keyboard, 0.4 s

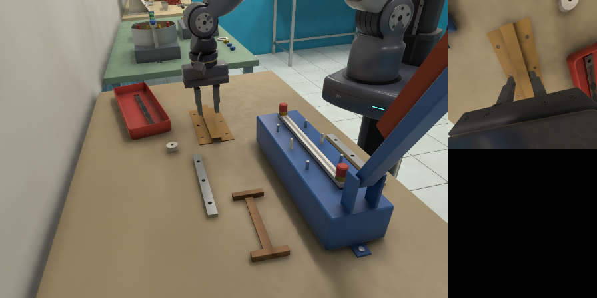R -61 351 753, 0 100 0, -98 0 -22, 34. Base. Camera 399, -3 54 84, 100 5 0

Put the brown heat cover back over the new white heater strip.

> f26 w1
